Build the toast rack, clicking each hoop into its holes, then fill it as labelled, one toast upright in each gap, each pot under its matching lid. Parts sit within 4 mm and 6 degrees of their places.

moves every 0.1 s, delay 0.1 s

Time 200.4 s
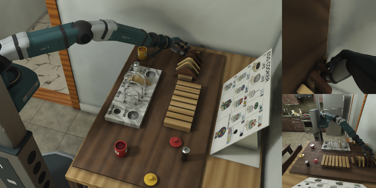C547 R554754556579557476530499596009t514534624i521557625m504559625e434685505

R499487499
R498479499
R495468498
R492461496
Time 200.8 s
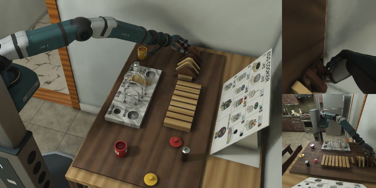C547 R554747556579557476529499596010t515534625i521557625m504559625e433676505

R486460493
R480464490
R471475485
R463486481
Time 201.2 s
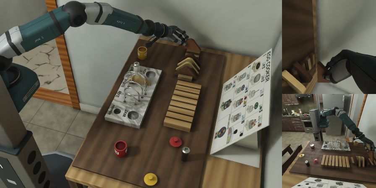C547 R548733553579557477529499596010t515534625i521557625m504559625e430660503

R458494478
R456496477
R458496478
R463494480499500501500
